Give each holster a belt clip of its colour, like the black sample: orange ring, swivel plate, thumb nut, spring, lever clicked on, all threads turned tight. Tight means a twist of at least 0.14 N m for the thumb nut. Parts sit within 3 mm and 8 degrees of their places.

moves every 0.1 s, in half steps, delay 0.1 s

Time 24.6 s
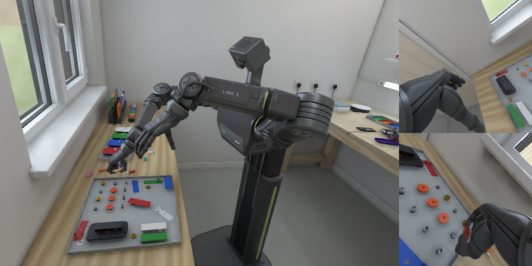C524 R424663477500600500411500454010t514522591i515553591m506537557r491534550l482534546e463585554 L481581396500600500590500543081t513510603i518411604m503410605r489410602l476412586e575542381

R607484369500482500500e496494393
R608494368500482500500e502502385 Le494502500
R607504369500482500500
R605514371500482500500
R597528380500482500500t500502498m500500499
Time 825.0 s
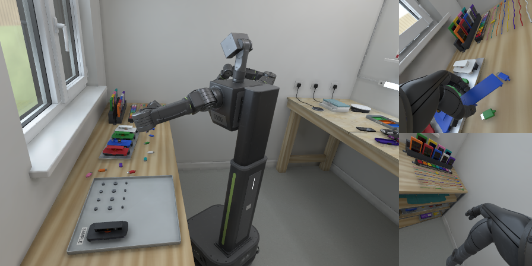C524 R542610685500600500435500576080t513489603i520590604m505589605r492534555l482533550e633575666 L430657593500600500585500447026t513480604i520441605m506442605r491465547l482465543e449605504

hold
hold
hold
hold
L482492489500512500500
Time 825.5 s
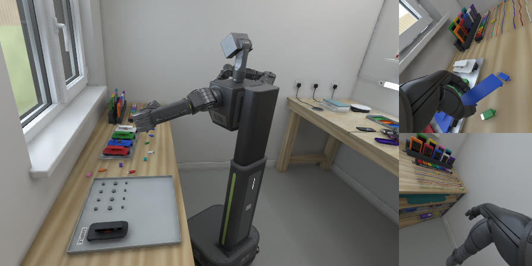C524 R542610685500600500435500576080t513489603i520590604m505589605r492534555l482533550e633575666 L430658593500600500585500447026t513480604i520441605m506442605r491465547l482465543e449605504

L462488477502524499500
L432486463500544497500
L412486449500556497500
L395488442500566500500
L389492437501568502500
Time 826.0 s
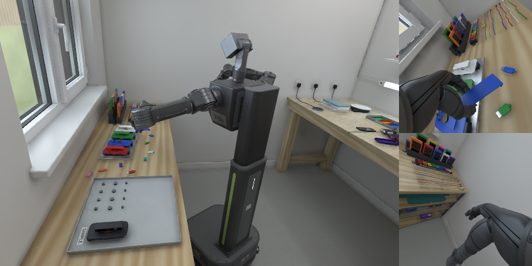C524 R542610685500600500435500576080t513489603i520590604m505589605r492534555l482533550e633575666 L419656587501600499570498428026t513480604i520441605m506442605r491465547l482465543e450599498

L386496437503570503500
L386500440503568503500
L391504443504568502500
L402512450503562500500
L427516460503552500500
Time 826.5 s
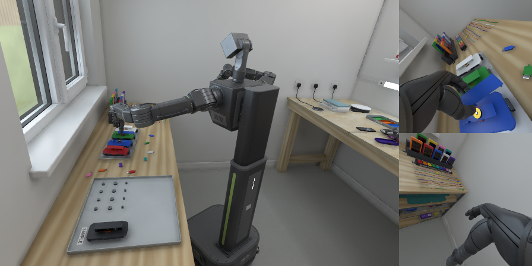C524 R542610685500600500435500576080t513489603i520590604m505589605r492534555l482533550e633575666 L396656575501600499529499404026t513480604i520441605m506442605r491465547l482465543e449597498

L450520472501536502500
L476516484501522502500
L491508492
hold
L500498497498500501500
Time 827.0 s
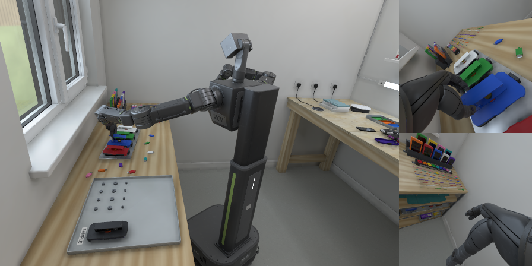C524 R541610685500600500435500576080t513489603i520590604m505589605r492534555l482533550e633575666 L387660571501600501508501400026t513480604i520441605m506442605r491465547l482465543e447602508

L502498499
hold
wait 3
L504498499
hold
hold
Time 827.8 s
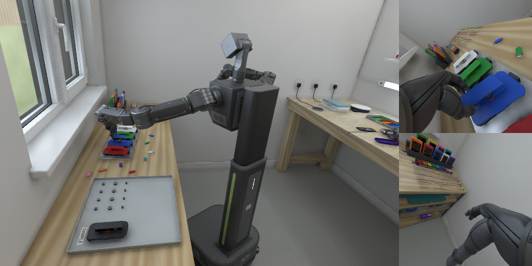C524 R541610685500600500435500576080t513489603i520590604m505589605r492534555l482533550e633575666 L387660570500600500508500400026t513480604i520441605m506442605r491465547l482465543e447602508

hold
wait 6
L503502497506500495500
L505506496514500488500
L505510496520500483500
L505512496517500486500
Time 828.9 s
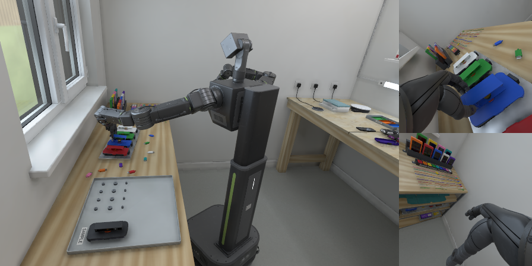C524 R542610685500600500435500576080t513489603i520590604m505589605r492534555l482533550e633575666 L387660570504600504508504400026t513480604i520441605m506442605r491465547l482465543e447603508

L503514497512500492500
L503510497
L502508499
L503504500
L503502500
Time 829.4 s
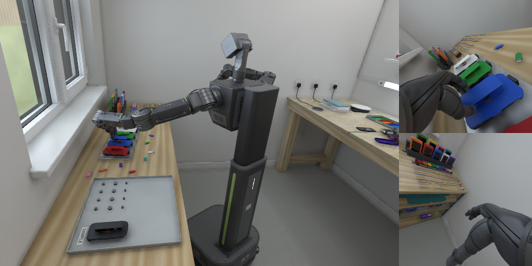C524 R541610685500600500435500576080t513489603i520590604m505589605r492534555l482533550e633575666 L387663570509599511509510401026t513480604i520441605m506442605r491465547l482465543e448606510

L503500500
L503500500
hold
L501500502
L501500502
L501502502
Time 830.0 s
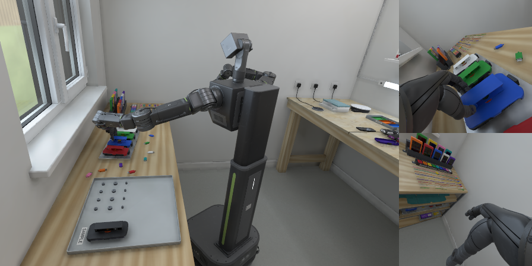C524 R541610685500600500435500576080t513489603i520590604m505589605r492534555l482533550e633575666 L388663571509599511509510401026t513480604i520441605m506442605r491465547l482465543e448606511

L503502500
hold
L503502497
L503502497497500500500
L503502500493500498500
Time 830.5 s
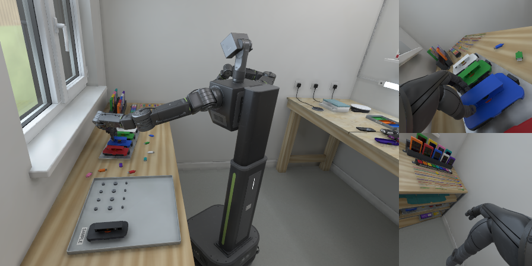C524 R541610685500600500435500576080t513489603i520590604m505589605r492534555l482533550e633575666 L388664571509599511509510401026t513480604i520441605m506442605r491465547l482465543e448606511

L501502502487502498500
L503504503483502499500
L501504504482502500500t502486497i499508498m500506498
Lt501495499i500503499m500502499
L503500500492500499500t500501500i500499500m500499500
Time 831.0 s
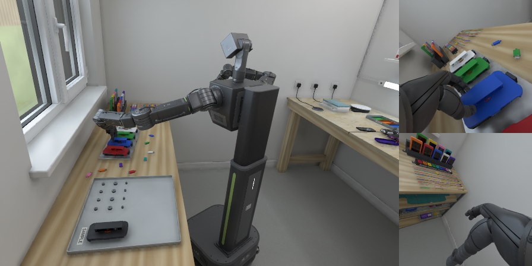C524 R541610685500600500435500576080t513489603i520590604m505589605r492534555l482533550e633575666 L388665571510600501508500400027t513481605i520441605m506442605r491465547l482465543e447606514

Li500499500m500499500
Lt500501500i500498500m500498500
Lt500502500i500498500m500498500
Lt500505500i500494500m500495500r500500501l500500501
Lm500495500r500502503l500500502
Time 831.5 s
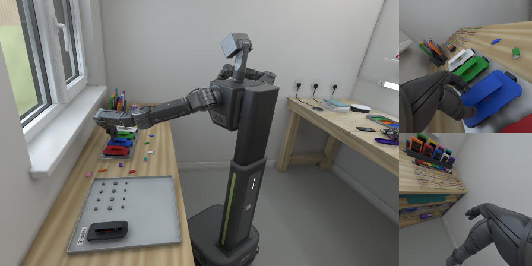C524 R541610685500600500435500576080t513489603i520590604m505589605r492534555l482533550e633575666 L388665571510599499508498400033t513484605i520438605m506439605r491465547l482465543e446606515

Lr500501505l501502504
Lr500501503l500501503
L502498499r500500502l501501504
Lr500500502
Ll501501502
